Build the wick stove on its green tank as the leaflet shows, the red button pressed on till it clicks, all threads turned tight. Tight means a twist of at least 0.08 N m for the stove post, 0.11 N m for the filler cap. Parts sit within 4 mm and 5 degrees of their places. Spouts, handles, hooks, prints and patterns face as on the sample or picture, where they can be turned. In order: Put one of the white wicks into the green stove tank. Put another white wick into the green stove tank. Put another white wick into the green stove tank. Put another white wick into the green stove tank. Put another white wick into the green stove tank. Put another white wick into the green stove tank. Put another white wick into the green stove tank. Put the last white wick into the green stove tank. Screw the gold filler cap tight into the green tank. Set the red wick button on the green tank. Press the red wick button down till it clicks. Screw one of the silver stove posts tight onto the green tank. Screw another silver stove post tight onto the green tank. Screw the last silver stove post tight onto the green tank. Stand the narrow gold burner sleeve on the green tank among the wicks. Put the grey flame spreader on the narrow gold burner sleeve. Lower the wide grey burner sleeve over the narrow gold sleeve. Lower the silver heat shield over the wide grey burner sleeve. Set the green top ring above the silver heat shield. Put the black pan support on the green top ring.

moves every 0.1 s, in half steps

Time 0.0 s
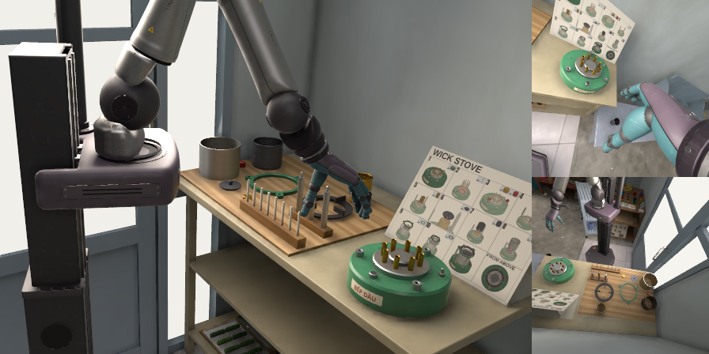C522 R541622511500600500598500521096t515488623i521606624m504606625r487607622l472604602e474496525

R498502500
Rm500498500
Ri498500500m500481499r500489501l500498501
Ri496500500m500456485r500458494l502476507
Ri495500500m502444462r502436467l506446496
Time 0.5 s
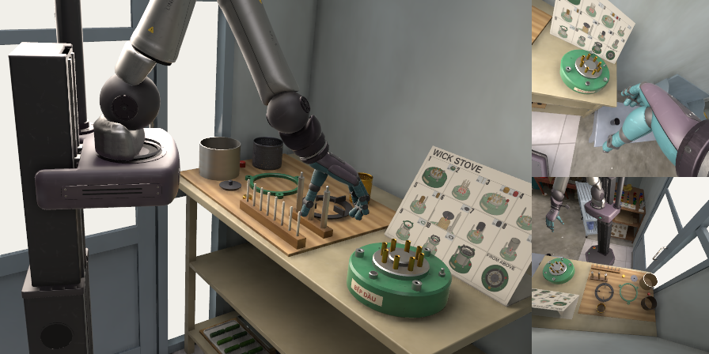C522 R541622511500600500598500521087t515488623i518605624m504574618r487579621l473590608e474496525

Rm502457456r503448447l507438468
Ri498500500m502481468r502475456l504461454
Rl502488462
Rm500499494
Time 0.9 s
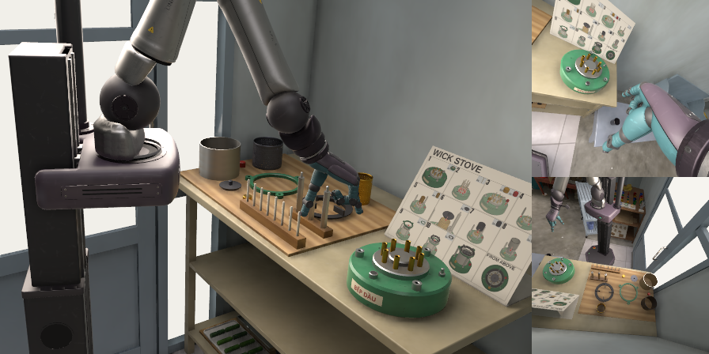C522 R541622511500600500598500521072t515488623i516605624m506544579r490539571l478539563e474496525

Rt500501500i499499500m500500495r500501495l501500494
Rt500511501i499489501
R498498500t500512501
Rt500515501i500485501
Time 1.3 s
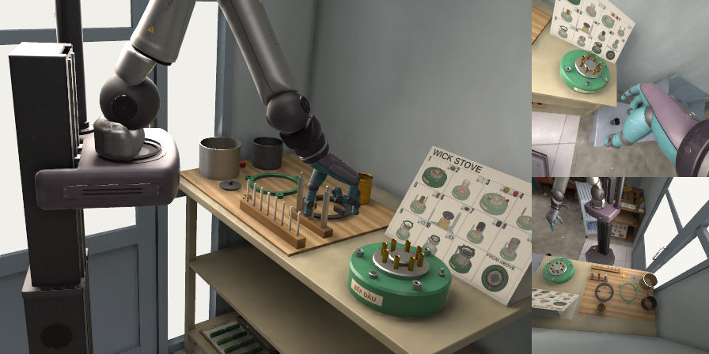C522 R541621511500600500598500521056t515498624i515595625m506544574r490540567l479539560e474496525

Rt500513500i500487500
Rt500513500i500487500
Rt500513500i500488500
Rt500512500i500488500
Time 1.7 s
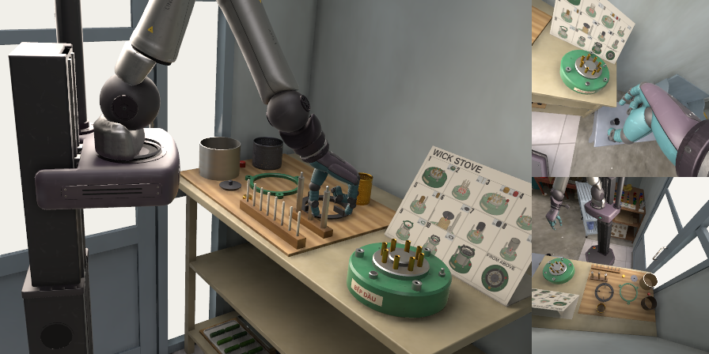C522 R541621511500600500598500521032t515514624i515579625m506544574r490540567l479539560e474496525

Rt500510500i500488500
Rt500509500i500488500
Rt500509500i500495500
R496502497t500509500i500495500
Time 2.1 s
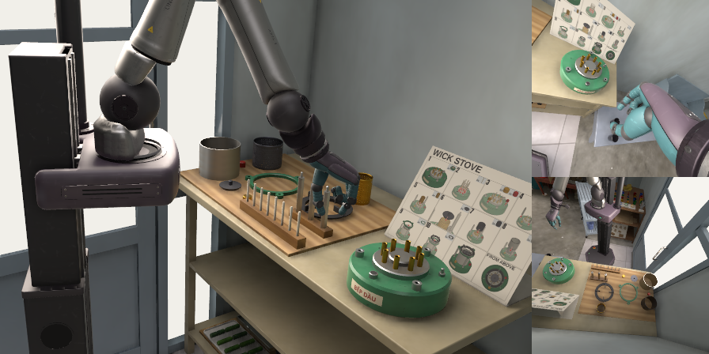C522 R541621511500600500598500521015t515525624i515568625m506543574r490540567l479539560e474496525

R494504497t500502499i500495499r500500499
Rt501511497i502484496m500500498r500500497l500501498
Rt500504499i501495499m501500500r500500499l500501500
Rt501514497i502489497m500500498r500500498l500501498
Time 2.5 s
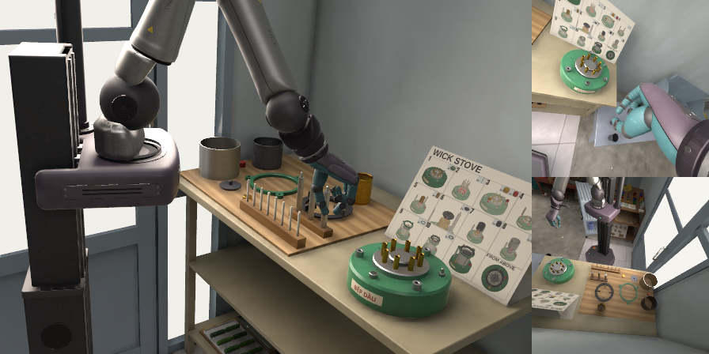C522 R541621511500600500598500521002t516533623i516557623m507543573r490540565l479540559e474496525

Rt499498501i499503501m500500501r500500501l500500501
Rt501506498i501494498m500500498r500500499l500500499
Rt499492502i498509502m500500502r500500501l500500501
Ri499508502r500500501l500500501
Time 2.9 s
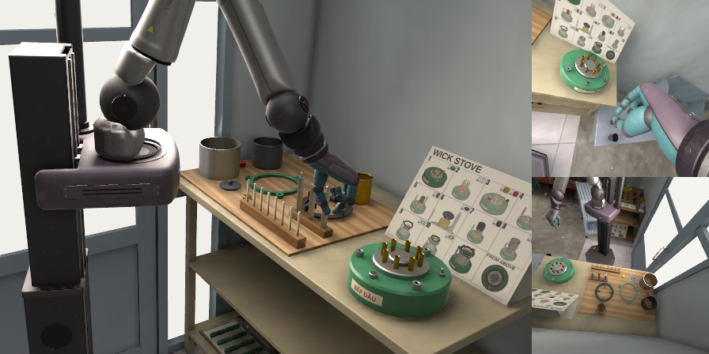C522 R541621511500600500598500521001t516535623i516558624m506543573r490540565l478540558e474496525

R498500500
Re485504501
Re478508500
Re473512501
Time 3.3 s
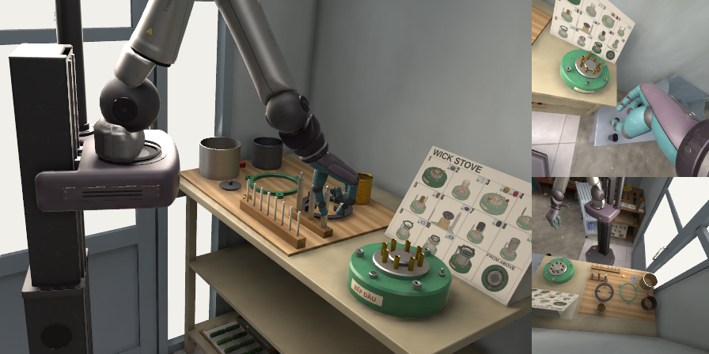C522 R541621511500600500598500522009t515530624i516563625m506544575r490540566l478540559e473497525

Re469514502
Re467516504
Re463520503
Re460524505
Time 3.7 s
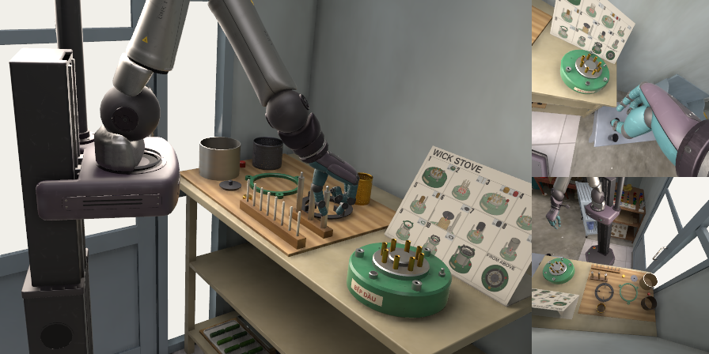C522 R541621511500600500598500522009t515530624i516563625m506544575r490540566l478540559e468499525

Re456528504
Re454532506
Re452536505
R498500500e450540507
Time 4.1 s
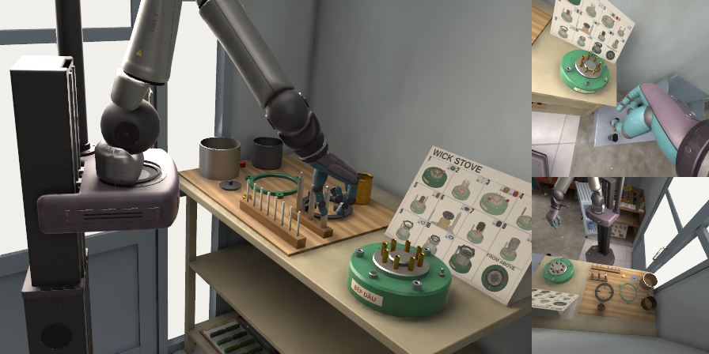C522 R541621511500600500598500522009t515530624i516563625m506544575r490540566l478540559e462504526

Re448542504
Re449544502
Re451546501
Re451548501
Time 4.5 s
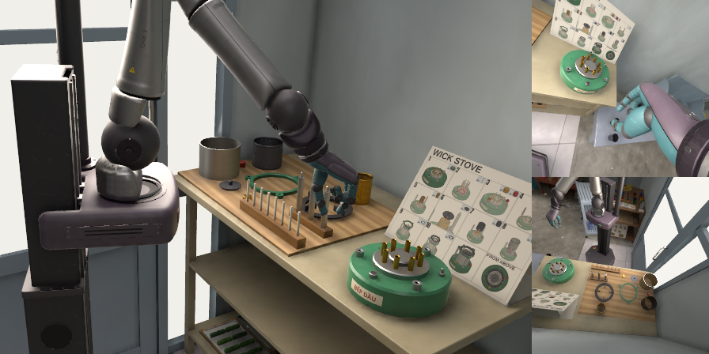C522 R541621511500600500598500522009t515530624i516563625m506544575r490540566l478540559e454511526

Re451550499
Re454552497
Re454552493
Re457552492
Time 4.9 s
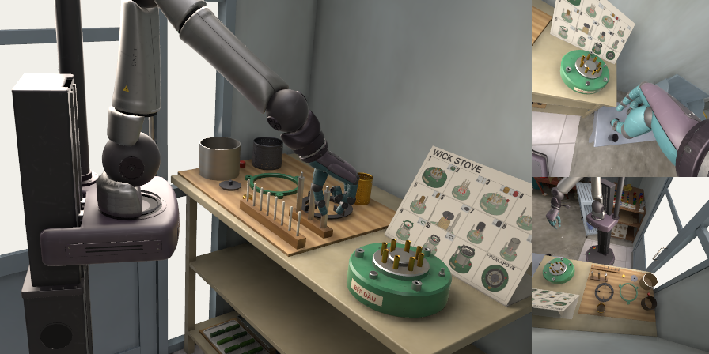C522 R541621511500600500598500522009t515530624i516563625m506544575r490540566l478540559e447519526

Re459552492
Re461554493
Re463556493
Re465558491
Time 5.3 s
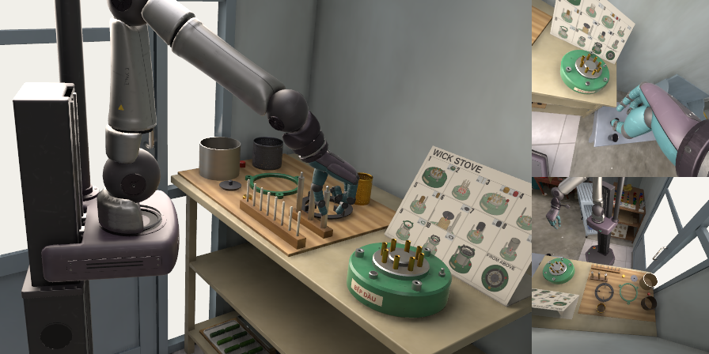C522 R541621511500600500598500522009t515530624i516563625m506544575r490540566l478540559e441528525

Re467558492
Re469558490
Re471558492
Re473558493
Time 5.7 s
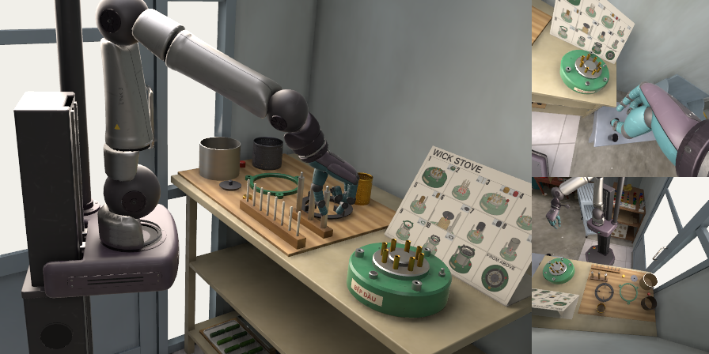C522 R540621511500600500598500522009t515530624i516563625m506544575r490540566l478540559e436537524

R498504500e477558494
Re479552494
Re485546495
Re487538495
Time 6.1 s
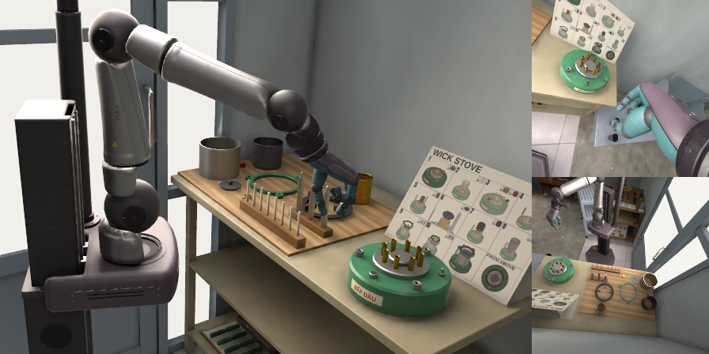C522 R540621511500600500598500521009t515530624i516563625m506544575r490540566l478540559e432545523

Re490532498
Re492528499
hold
Re496518499
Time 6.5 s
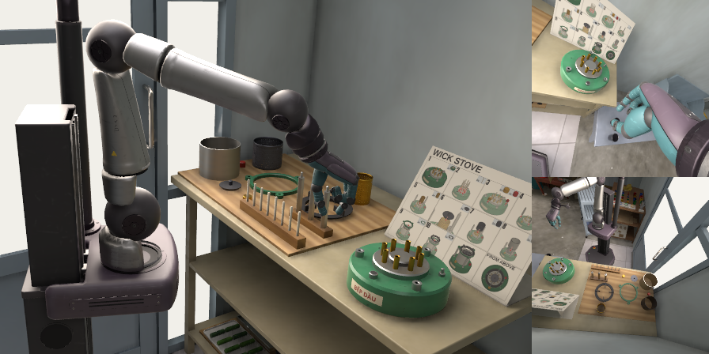C522 R540621511500600500598500522009t515530624i516563625m506544575r490540566l478540559e431550522

R500504498
hold
hold
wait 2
R500502502
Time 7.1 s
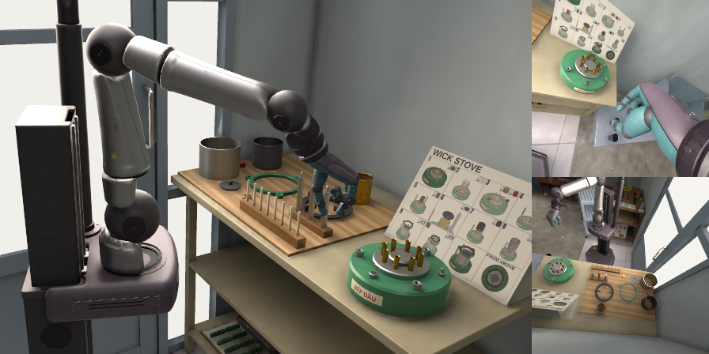C522 R541621511500600500598500522009t515530624i516563625m506544575r490540566l478540559e431551522

R503502505500498498500
R508500512501494494500
R515500519500490492500
R521500528500486488500
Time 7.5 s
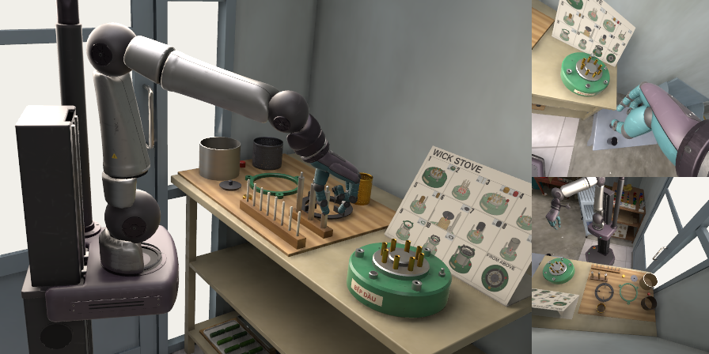C522 R542621513503600500597497525009t515530624i516563625m506544575r490540566l478540559e431551522

R529498538499482484500
R536498546499478482500
R541496553498476477500
R546494558499476475500
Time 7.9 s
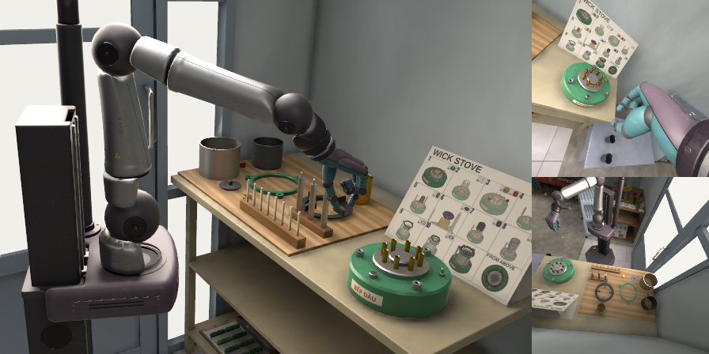C522 R548620520513599500593488536009t515530624i516563625m506544575r490540566l478540559e433551523

R549494562497476471500
R553494565496476469500
R555494565494478466500
R555494565493480464500
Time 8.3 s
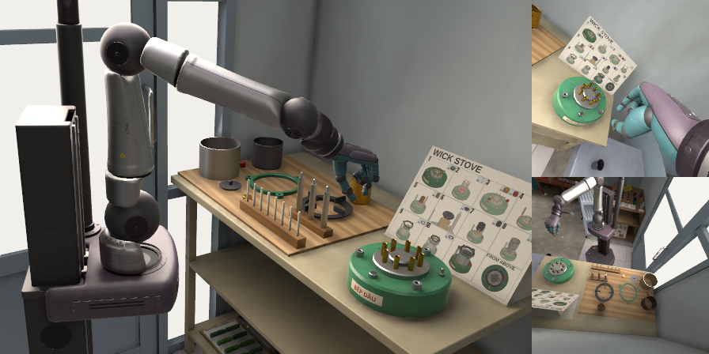C522 R558619531529596501584474548009t515530624i516563625m506544575r490540566l478540559e437551524

R555496563491482464500
R554500559488486465500
R553506555486490467500e532502504
R550514548483494470500
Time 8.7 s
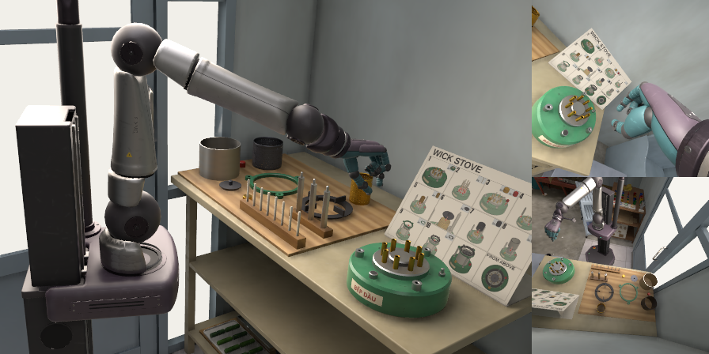C522 R567618540546589498574463556009t515530624i516563625m506544575r490540566l478540559e442551525

R543522541481498474500
R536534535477502481500
R527546532474504487500
R516558525472506497500e536506501
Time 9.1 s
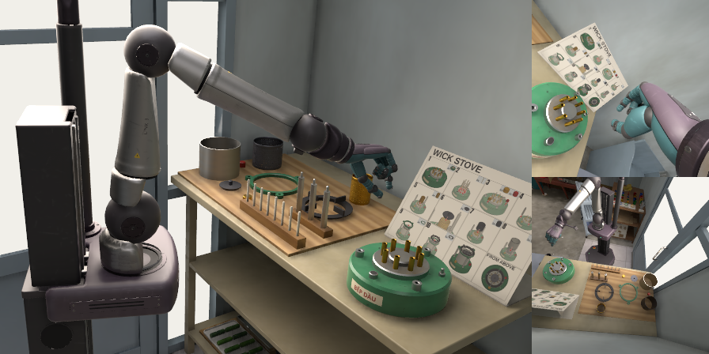C522 R574623546555582486570463560009t515530624i516563625m506544575r490540566l478540559e448552526

R504570523471506505500e539506499
R492578521469506512500
R483584527472502519500e536506501
R473580534477500524500e534506502
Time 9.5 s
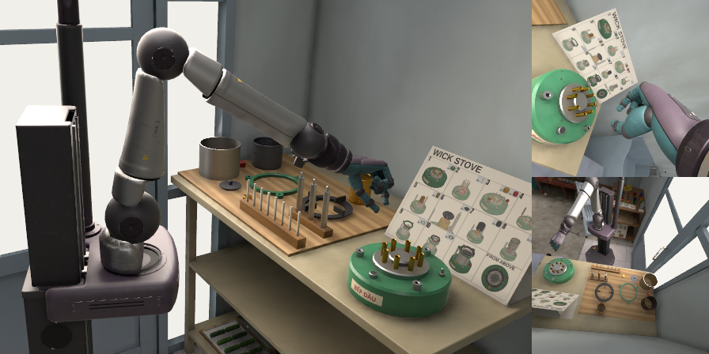C522 R573633548551582473574475563009t515530624i516563625m506544575r490540566l478540559e453553526

R466578540483496527500e532508504
R460572551488492532500e529506506
R456564559494488531500e528506505
R453556566498486532500e526506505
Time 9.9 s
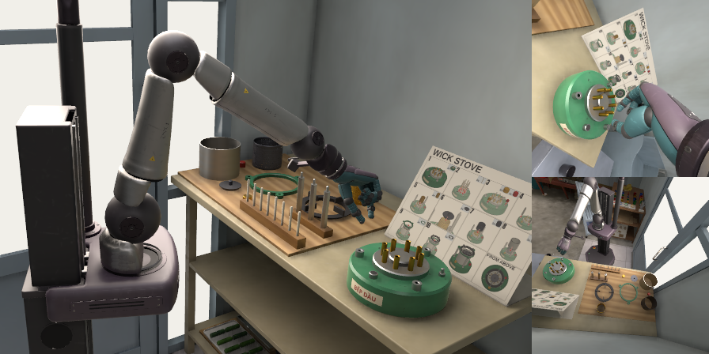C522 R567645557537587468574493567009t515530624i516563625m506544575r490540566l478540559e458554527

R448554571500482533500e524506504
R445548575504480533500e524506504
R440544578506476532500e522506504
R439538584510474531500e521506506
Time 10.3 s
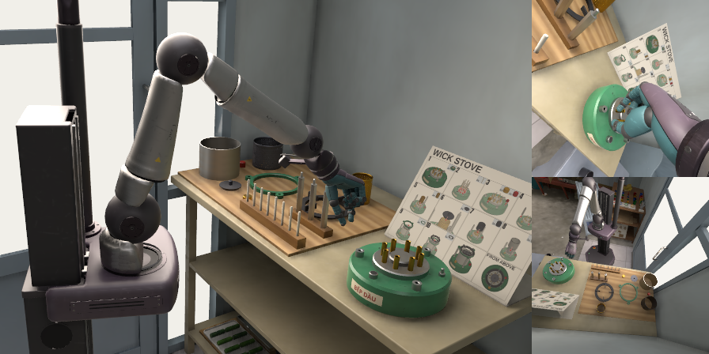C522 R558653569524593472566505575009t515530624i516563625m506544575r490540566l478540559e462555528

R437532586513472529500e519508506
R436526588515470527500e519508506
R439518584516470525500e517506505
R442512582518470522500e517506505
